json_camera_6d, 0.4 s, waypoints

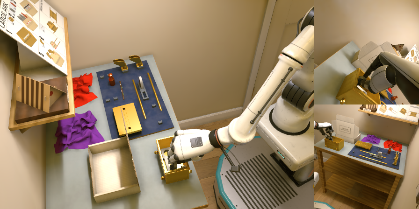R 71 218 1160, -32 44 84, -94 -3 -34, 0, tips 21 51 177, 23 80 178, 9 64 89, -15 61 79, -31 59 72. Camera 1136, -6 -65 -76
{"arm": {"position": [0.071, 0.218, 1.160], "rotation": [0.122, 0.898, -0.423, -0.940, -0.033, -0.341], "gripper": 0.000, "thumb": [0.021, 0.051, 0.177], "index": [0.023, 0.080, 0.178], "middle": [0.009, 0.064, 0.089], "ring": [-0.015, 0.061, 0.079], "little": [-0.031, 0.059, 0.072]}}

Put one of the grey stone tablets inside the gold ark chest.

{"arm": {"position": [0.072, 0.220, 1.163], "rotation": [0.122, 0.898, -0.423, -0.940, -0.033, -0.341], "gripper": 0.000, "thumb": [0.023, 0.060, 0.175], "index": [0.024, 0.073, 0.176], "middle": [0.009, 0.064, 0.089], "ring": [-0.015, 0.062, 0.079], "little": [-0.030, 0.059, 0.073]}}
